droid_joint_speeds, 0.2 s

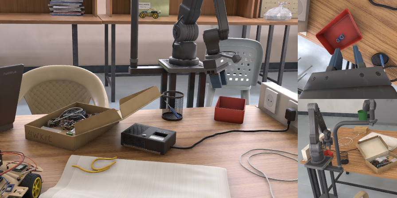R joints -13 14 141 37 18 121, 267 60 887, 13 23 -97, 62 -78 -10, 32. Camera 1523 -514 1249, -93 22 -31, 22 98 3

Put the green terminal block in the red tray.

[0.67, -0.31, 0.02, -0.14, 0.19, 0.20, 0.66]
